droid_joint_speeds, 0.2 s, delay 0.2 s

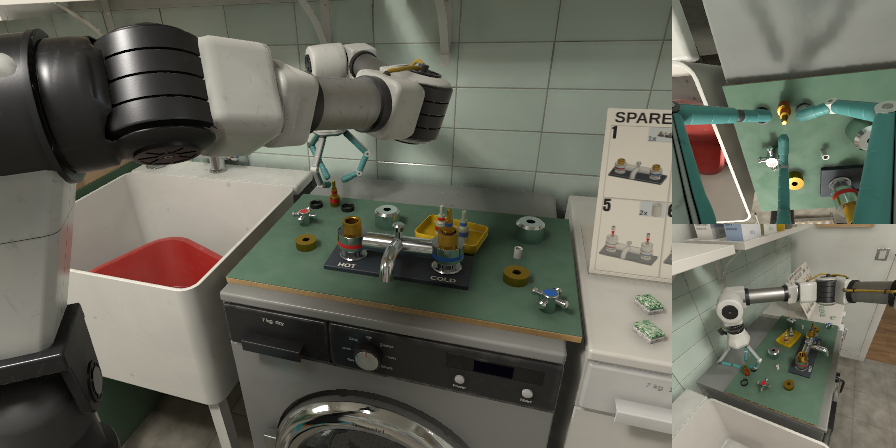R joints 57 64 -50 70 -107 93 -18, 553 -502 904, 0 0 -100, -95 -32 0, 36, tips 0 -24 167, 22 13 167, -21 11 168. Torso joints 393. Base. Camera -461 -253 1383, 85 -21 -48, -27 -96 -6

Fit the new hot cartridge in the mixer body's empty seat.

[-0.05, -0.02, -0.02, -0.04, -0.01, -0.08, -0.02, 0.87, 0.000, 0.012, 0.000, -0.011, -0.004, 0.000, 0.010, -0.010, 0.000, 0.000, 0.000, 0.000, 0.00]
